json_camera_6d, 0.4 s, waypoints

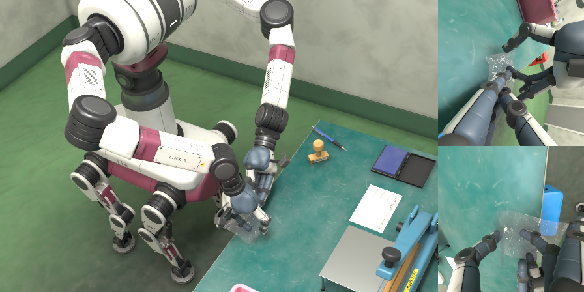R 92 211 1568, 37 74 57, -77 -10 63, 30, tips 0 -25 145, 23 100 132, 0 23 147, -23 103 129. L 81 147 1609, -26 95 -17, -73 -31 -60, 0, tips 0 -20 144, 23 -9 155, 0 -31 158, -23 -10 155. Camera 1268, -12 -71 -69
{"right": {"position": [0.092, 0.211, 1.568], "rotation": [-0.519, 0.667, -0.535, -0.773, -0.099, 0.627], "gripper": 0.030, "thumb": [0.000, -0.025, 0.145], "index": [0.023, 0.100, 0.132], "middle": [0.000, 0.023, 0.147], "ring": [-0.023, 0.103, 0.129]}, "left": {"position": [0.081, 0.147, 1.609], "rotation": [0.627, 0.032, -0.778, -0.733, -0.312, -0.604], "gripper": 0.000, "thumb": [0.000, -0.020, 0.144], "index": [0.023, -0.009, 0.155], "middle": [0.000, -0.031, 0.158], "ring": [-0.023, -0.010, 0.155]}}

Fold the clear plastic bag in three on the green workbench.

{"right": {"position": [0.092, 0.213, 1.569], "rotation": [-0.518, 0.667, -0.535, -0.773, -0.098, 0.626], "gripper": 0.032, "thumb": [0.000, -0.025, 0.145], "index": [0.023, 0.104, 0.128], "middle": [0.000, 0.024, 0.147], "ring": [-0.023, 0.103, 0.129]}, "left": {"position": [0.082, 0.148, 1.610], "rotation": [0.628, 0.035, -0.777, -0.732, -0.311, -0.606], "gripper": 0.000, "thumb": [0.000, -0.034, 0.134], "index": [0.023, -0.009, 0.155], "middle": [0.000, -0.011, 0.156], "ring": [-0.023, -0.010, 0.155]}}
